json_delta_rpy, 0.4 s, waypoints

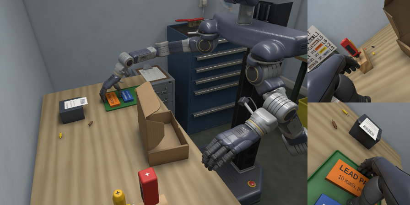R 645 -285 821, 0 0 -100, 100 5 0, 74, tips 15 2 124, 21 92 125, 4 92 125, -12 92 122, -27 94 107. L 433 449 952, 34 0 -94, -94 0 -34, 75, tips 15 -2 124, 21 -92 125, 4 -92 125, -12 -93 122, -27 -94 108. Base. Camera 751 837 1480, -25 -80 -54, -94 34 -6

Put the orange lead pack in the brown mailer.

{"right": {"position": {"x": 0.0, "y": 0.2, "z": -0.3}, "rotation": {"roll": 0.0, "pitch": 0.0, "yaw": -0.2}, "grip": 0.54, "thumb": {"thumb_x": 0.0, "thumb_y": 12.3, "thumb_z": 0.0}, "index": {"index_x": 0.0, "index_y": -13.4, "index_z": 0.0}, "middle": {"middle_x": 0.0, "middle_y": -12.3, "middle_z": 0.0}, "ring": {"ring_x": 0.0, "ring_y": -12.0, "ring_z": 0.0}, "little": {"little_x": 0.0, "little_y": -10.5, "little_z": 2.0}}, "left": {"position": {"x": -0.2, "y": 0.1, "z": 0.0}, "rotation": {"roll": 0.0, "pitch": -0.1, "yaw": 0.0}, "grip": 0.77, "thumb": {"thumb_x": 0.1, "thumb_y": 0.3, "thumb_z": 0.0}, "index": {"index_x": 0.0, "index_y": 0.2, "index_z": -0.1}, "middle": {"middle_x": 0.0, "middle_y": 0.1, "middle_z": 0.0}, "ring": {"ring_x": 0.0, "ring_y": 0.5, "ring_z": 0.0}, "little": {"little_x": 0.0, "little_y": 0.0, "little_z": 0.2}}, "base": {"forward": -0.2, "left": 0.2, "turn_left": 0.0}}
